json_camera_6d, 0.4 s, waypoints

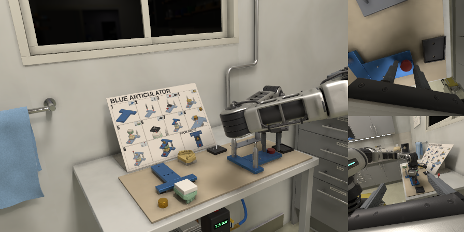R 647 -137 1033, -90 31 -30, -39 -28 88, 110. L 370 122 1037, 8 96 27, 100 -7 -5, 41. Base. Camera 474, -8 -96 -28
{"right": {"position": [0.647, -0.137, 1.033], "rotation": [-0.189, -0.907, -0.377, -0.393, -0.282, 0.875], "gripper": 0.110}, "left": {"position": [0.370, 0.122, 1.037], "rotation": [0.028, -0.276, 0.961, 0.996, -0.071, -0.049], "gripper": 0.041}, "base": [0.000, 0.000, 0.000]}

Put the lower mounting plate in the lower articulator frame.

{"right": {"position": [0.647, -0.137, 1.033], "rotation": [-0.188, -0.907, -0.377, -0.393, -0.282, 0.875], "gripper": 0.110}, "left": {"position": [0.400, 0.082, 1.052], "rotation": [-0.201, -0.326, 0.924, 0.977, -0.133, 0.166], "gripper": 0.072}, "base": [0.000, 0.000, 0.000]}
